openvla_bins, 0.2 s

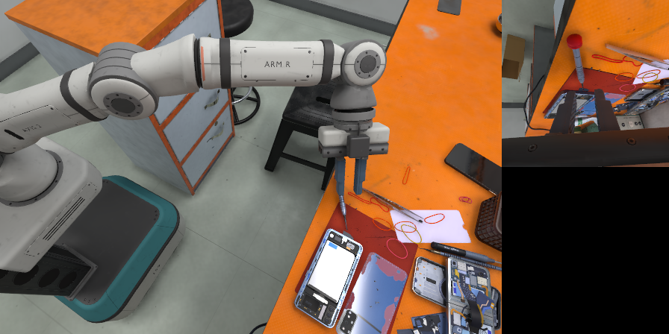R 191 40 499, 9 93 37, 99 -6 -9, 22. Camera 516, -1 -47 -88

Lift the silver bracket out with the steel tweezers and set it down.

139 132 124 121 119 106 47
